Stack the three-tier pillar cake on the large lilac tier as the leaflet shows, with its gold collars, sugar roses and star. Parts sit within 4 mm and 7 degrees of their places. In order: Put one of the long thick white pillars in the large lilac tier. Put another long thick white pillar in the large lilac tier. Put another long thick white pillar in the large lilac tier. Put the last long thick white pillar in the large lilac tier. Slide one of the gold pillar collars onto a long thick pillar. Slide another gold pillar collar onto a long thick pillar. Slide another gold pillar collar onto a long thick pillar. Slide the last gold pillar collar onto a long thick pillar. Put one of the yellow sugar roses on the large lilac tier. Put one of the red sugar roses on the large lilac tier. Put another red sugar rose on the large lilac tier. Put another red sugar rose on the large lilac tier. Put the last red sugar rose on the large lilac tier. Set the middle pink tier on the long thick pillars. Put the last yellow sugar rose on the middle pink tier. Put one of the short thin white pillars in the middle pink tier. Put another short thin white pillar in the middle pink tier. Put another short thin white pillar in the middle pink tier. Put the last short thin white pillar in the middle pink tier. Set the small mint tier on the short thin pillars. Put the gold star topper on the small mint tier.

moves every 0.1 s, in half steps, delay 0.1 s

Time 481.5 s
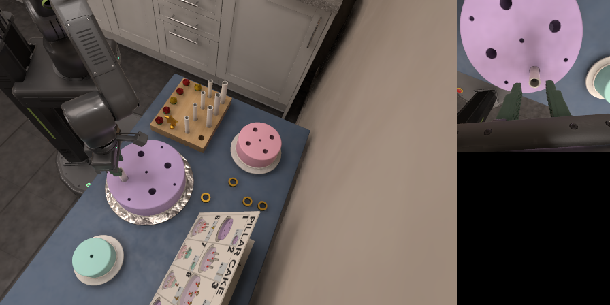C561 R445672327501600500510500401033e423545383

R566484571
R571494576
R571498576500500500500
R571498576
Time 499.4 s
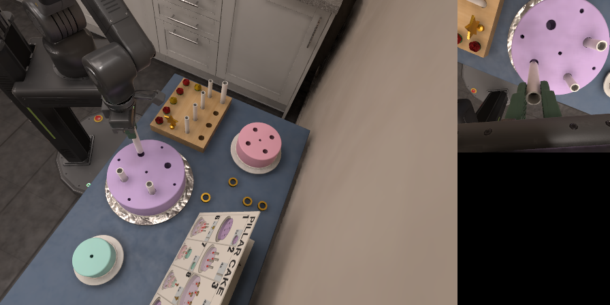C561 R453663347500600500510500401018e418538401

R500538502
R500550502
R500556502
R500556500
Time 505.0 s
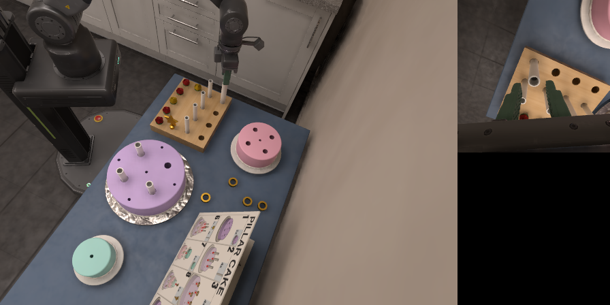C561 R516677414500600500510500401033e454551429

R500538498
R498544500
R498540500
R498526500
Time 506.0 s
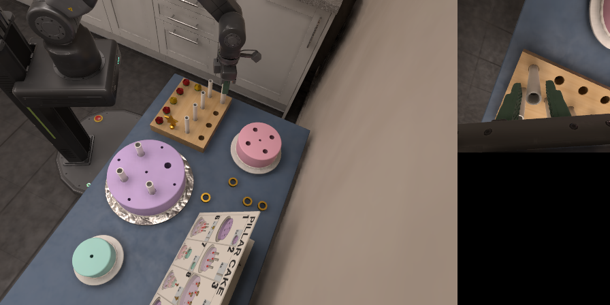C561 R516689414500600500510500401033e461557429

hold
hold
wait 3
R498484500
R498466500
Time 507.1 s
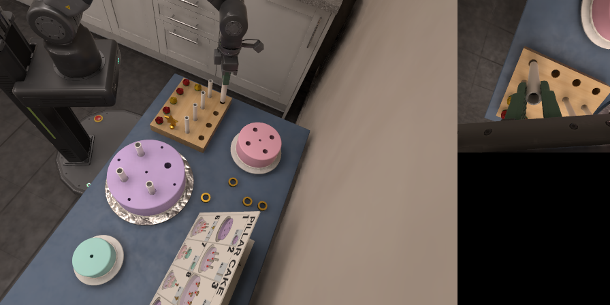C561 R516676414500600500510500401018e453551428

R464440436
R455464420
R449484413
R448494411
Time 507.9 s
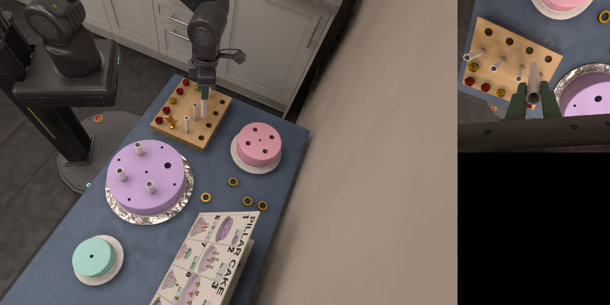C561 R498662381500600501510501401018e437542414

R448496411
R446498412
R448498411
R448498411
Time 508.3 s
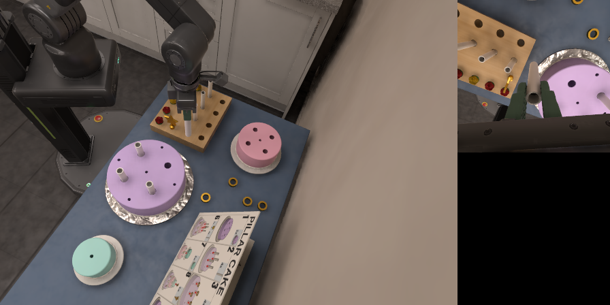C561 R486662361500600501510501401018e433542405

R451498415
R455498424
R469504448
R481512472
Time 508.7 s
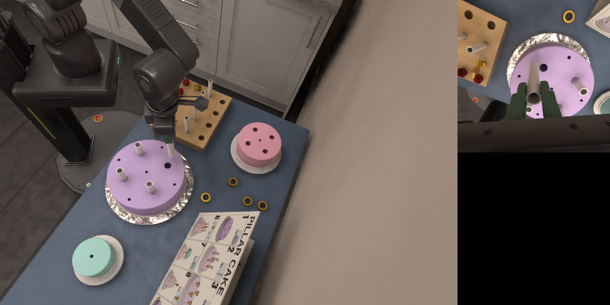C561 R476662342500600501510501401018e431543396

R491510490
R498502499
hold
hold
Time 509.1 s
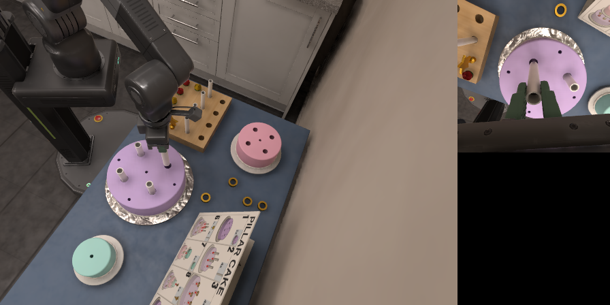C561 R474663338500600500510500401018e431544394

hold
hold
hold
R499498504
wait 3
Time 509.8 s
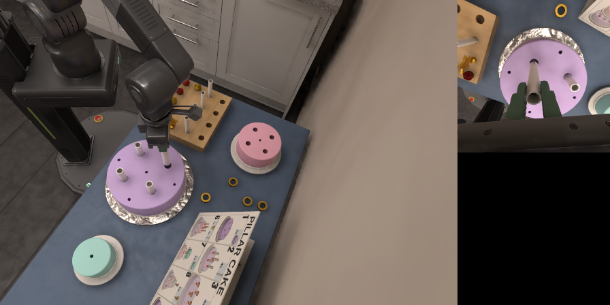C561 R474663339500600500510500401018e431544394

R500510500
R500522500
R500538502
R499550502
R499556502
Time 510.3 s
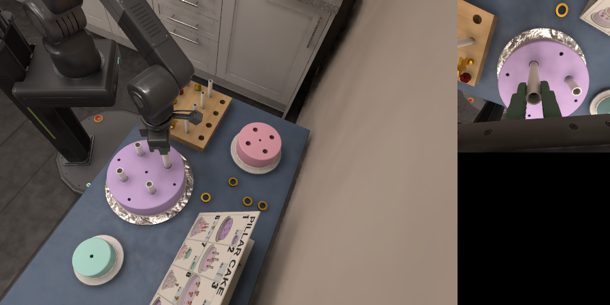C561 R474668338500600500510500401018e434546392

R499554502
R499552502
R499548502
R499534502
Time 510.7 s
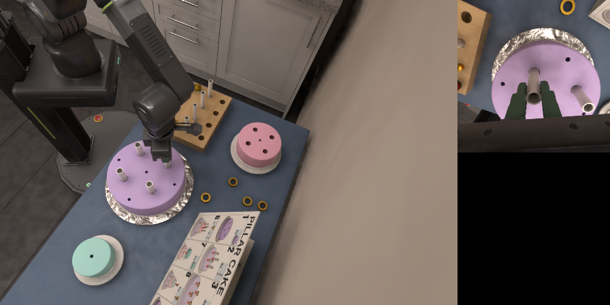C561 R474681338500600500510500401018e440551387

R500522500
hold
R498502500
hold
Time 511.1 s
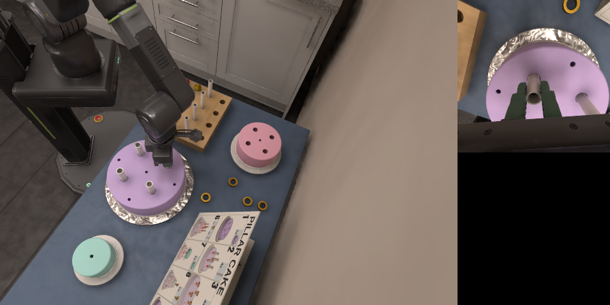C561 R474687338500600500510500401018e443554385

hold
R499498502500500500515
hold
hold
hold
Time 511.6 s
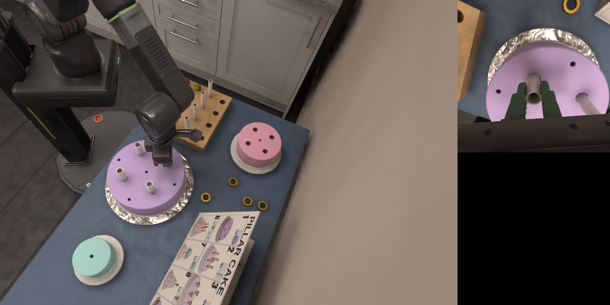C561 R474687338500600500510500401018e443554385

hold
hold
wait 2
R498484500
R498462500
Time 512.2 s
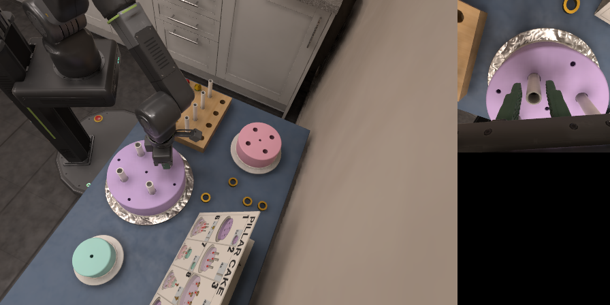C561 R474686338500600500510500401033e443554385

R500434502500502500500
R506422499500506500500
R523466486500526500500
R544524475500546500505
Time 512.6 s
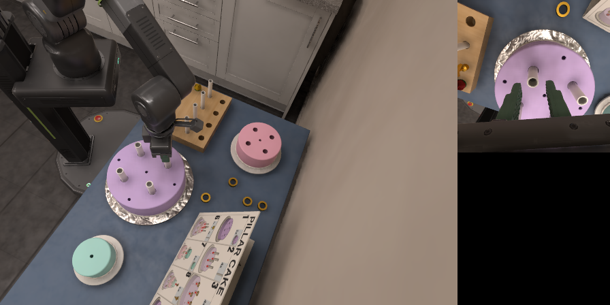C561 R475673338500600500506500400033e437548390

R556558468500554500500
R558564468500556500500
R557564470500558500500
R557564470500558498508
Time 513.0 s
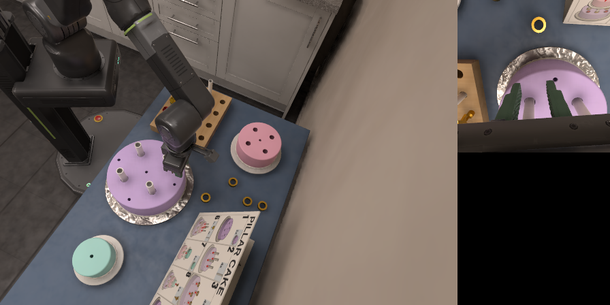C561 R488685330500600501465500406038e447558382

R556564468498558499500
R556562468498556500500
R549558474500550498500
R538554479500540498500
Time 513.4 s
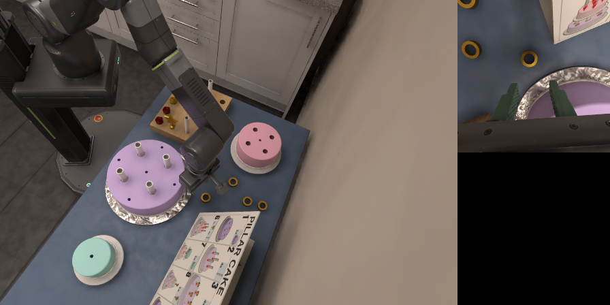C561 R500700323499600500429500430043e459573375

R520544489500522498500
R505536497500508498505
R498518500
R498504500
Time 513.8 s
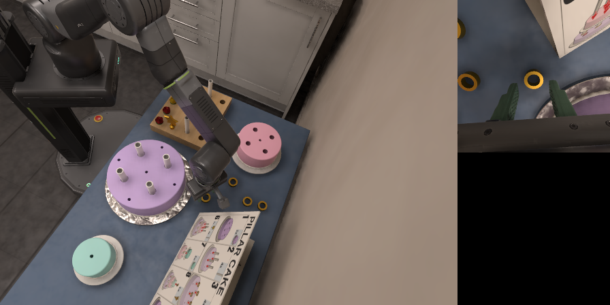C561 R504709321500600500419500441043e465582371

hold
R499498502500500500497
hold
hold
R498498500500500500507
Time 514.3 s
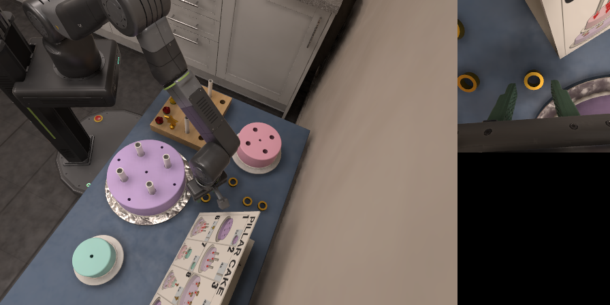C561 R505709321500600500419500441046e465583371

hold
hold
R499504502
R500514500
R500522500
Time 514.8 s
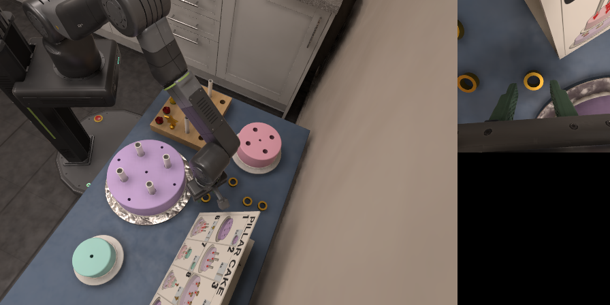C561 R504710321500600500419500441045e465583371

R498526500
R499524502
R499516502
R499506502
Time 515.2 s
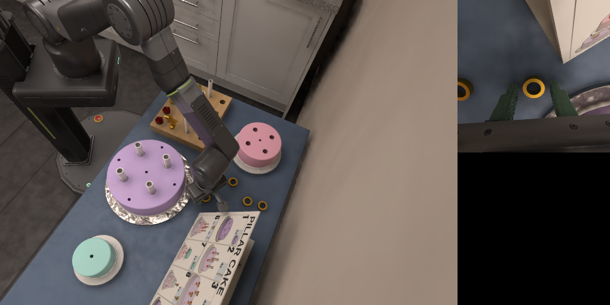C561 R505715321500600500419500441045e467587370

hold
R498498500500500500476
R498498500
hold
hold
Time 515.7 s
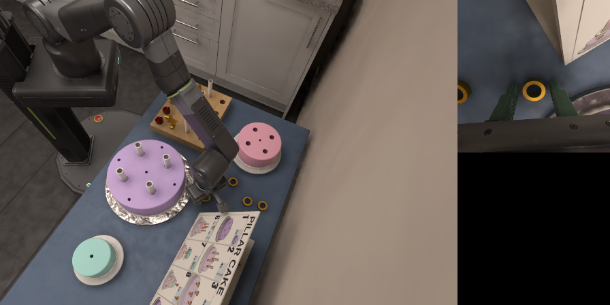C561 R505716321500600500419500441045e467588369

hold
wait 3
R499482502
R496460501
R490430502
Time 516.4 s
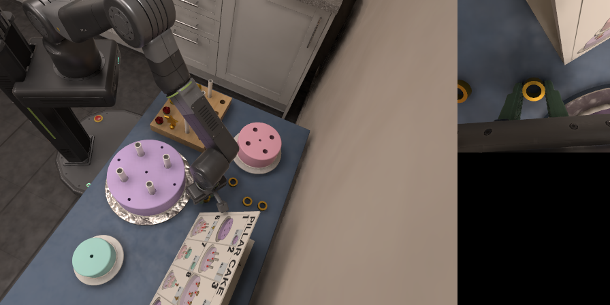C561 R505715321500600500419500441029e467587370

R480410503
R466400504
R450404506
R434414507
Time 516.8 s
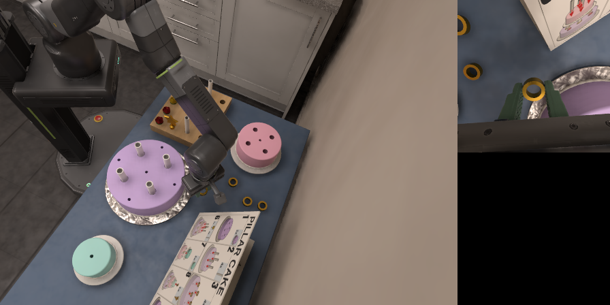C561 R501697321500600500419500441029e459574374

R422426508
R410440509
R401450509
R398458510
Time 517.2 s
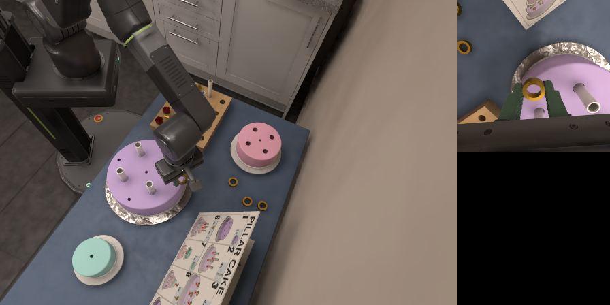C561 R484681323501600500419501441029e445559378

R396464510
R395466508
R396470510
R402492511
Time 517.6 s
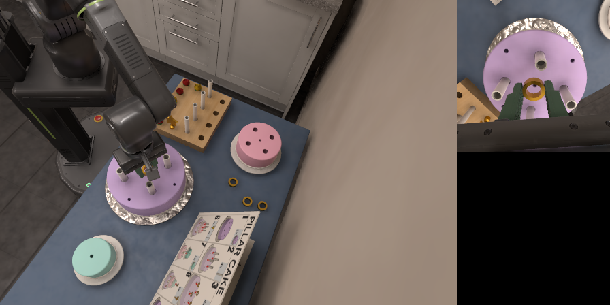C561 R461673324501600500419501441029e431549382

R415516508
R449532504
R480534503
R497522503
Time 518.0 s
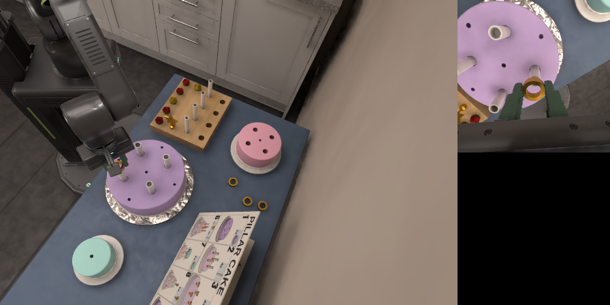C561 R444675326501600501419501441029e423546382

hold
hold
hold
R502502501
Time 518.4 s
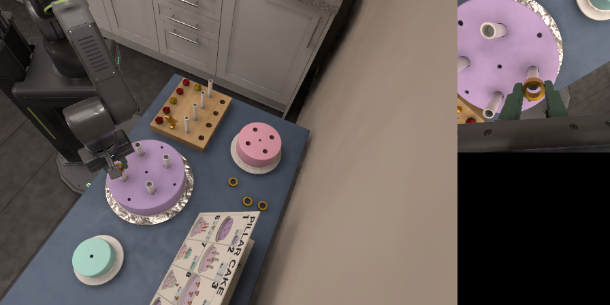C561 R444678326500600500419500441029e424547381

R502504501
R502506501
R500506502
R500506502
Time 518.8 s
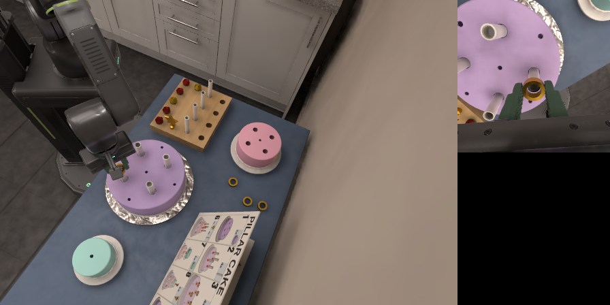C561 R444679326500600500419500441029e425548380

R499504502
R499502502
hold
hold
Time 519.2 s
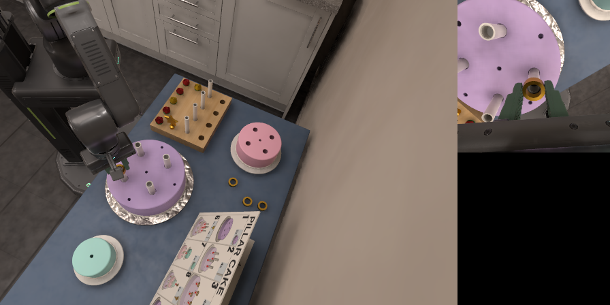C561 R444680326500600500419500441029e425548379

R500514500
R500530500
R500544502
R499552502
R499544502
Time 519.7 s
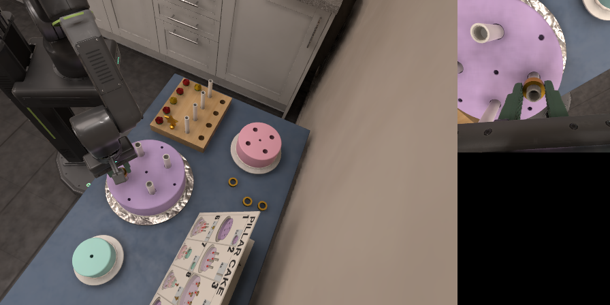C561 R444686326500600501419500441029e428551376

R500528502
R500512502
hold
hold
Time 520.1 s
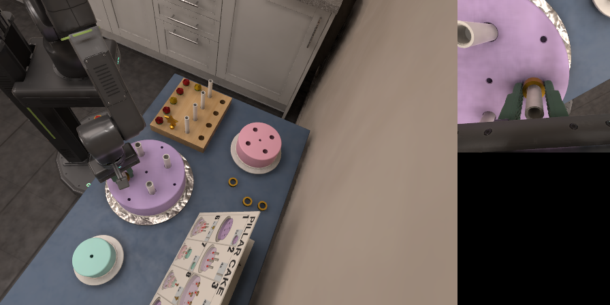C561 R444693326500600500419500441029e431555372

R499498502500500500516
hold
hold
hold
hold
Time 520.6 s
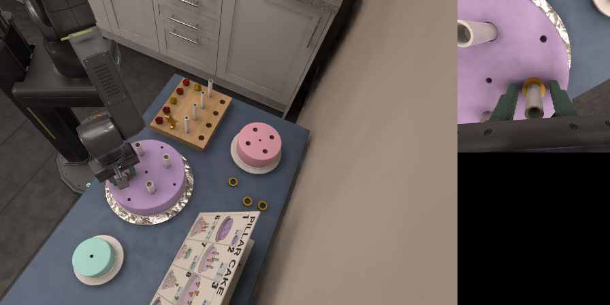C561 R444693326500600500419500441045e431555372

hold
R498482500
R498460500
R500430502
R505406503
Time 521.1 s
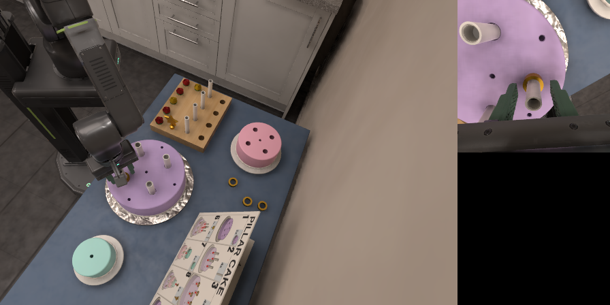C561 R444687326500600501419500441045e429553374

R519398504
R541412507500504500500
R572460510500508500500
R595508512500508500500
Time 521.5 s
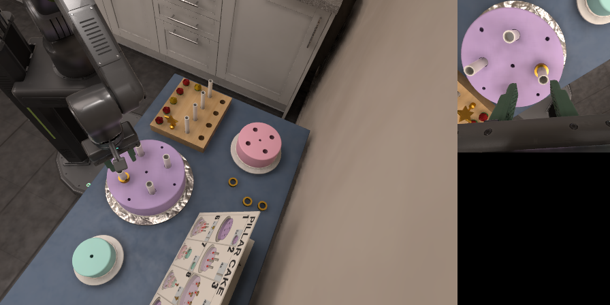C561 R451668327500600500418500443045e423544386

R604540513500508500500
R602548513500510500500
R598550514500510500500
R598552514500508498500
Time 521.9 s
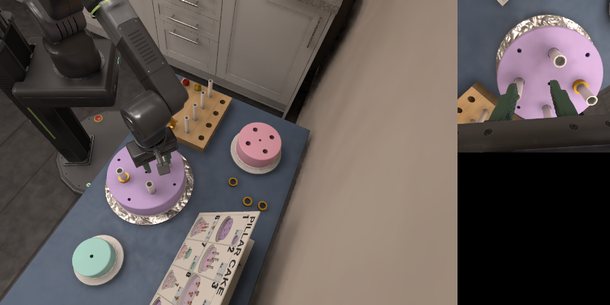C561 R473676329499600500414500449045e436550384

R598552514500508498500
R598550514500510498500
R598550514500510498500
R598552514500508498500
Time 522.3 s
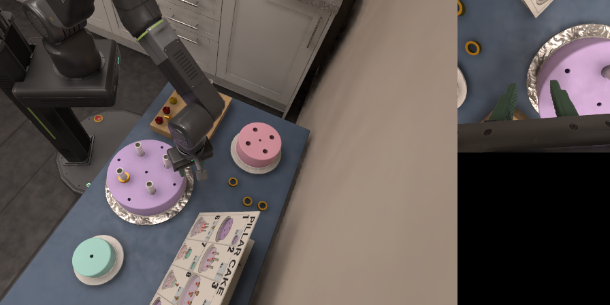C561 R495687332500600500411500455045e451561382

R598552514500508498500
R595550512500510498500
R591552511500510498500
R583552511500508498500
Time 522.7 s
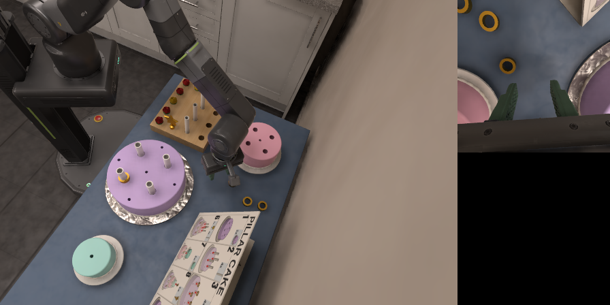C561 R517699334500600500408500461045e466575382

R553548508
R521538503
R502520501
R498504500
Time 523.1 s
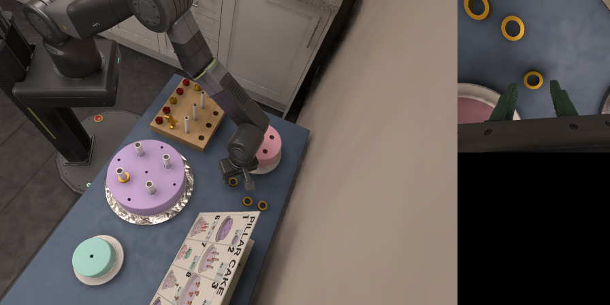C561 R527709336500600500407500464045e475588382

hold
hold
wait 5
R498504500
R500512500
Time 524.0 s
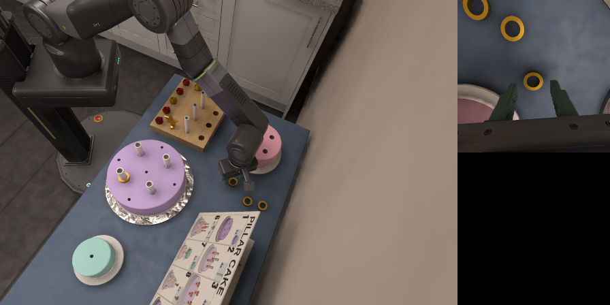C561 R527709336500600500407500464045e475588382

R500522500
R499528502
R499524502
R499514502
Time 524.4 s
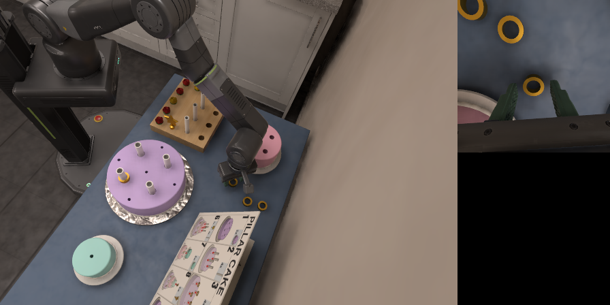C561 R527714335500600500407500464045e476592381

R498506500
hold
R498498500
R499498502500500500476
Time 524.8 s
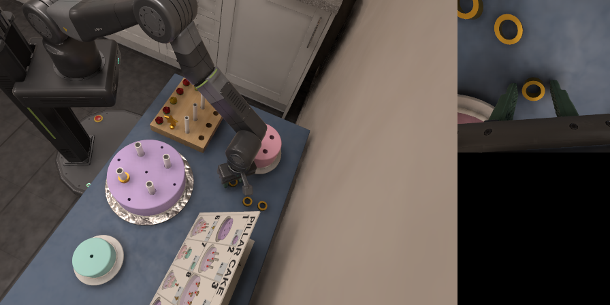C561 R527716335500600500407500464045e477593380

hold
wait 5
R498498500500500500490
hold
hold
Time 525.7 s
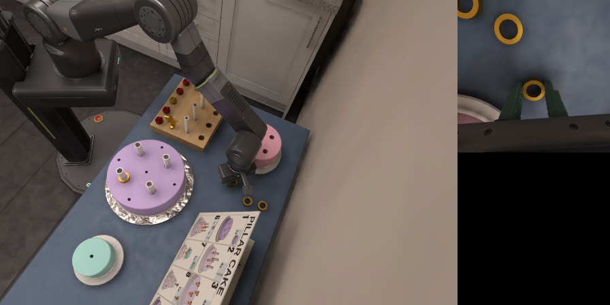C561 R527716335500600500407500464029e477593380

R499480502
R497460503
R490430502
R482408504
R468398505
